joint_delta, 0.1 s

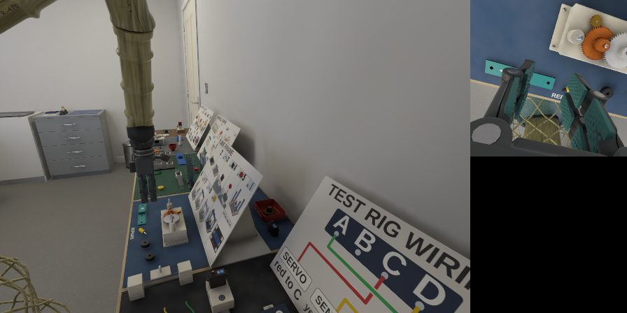R joints 129 12 27 124 -72 -31 98, 568 -77 109, -1 -1 -100, -33 -94 1, 46. Torso joints 710. Camera 357 -850 520, 58 74 -34, 79 -61 1

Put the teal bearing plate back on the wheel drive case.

R478443514491485528562500
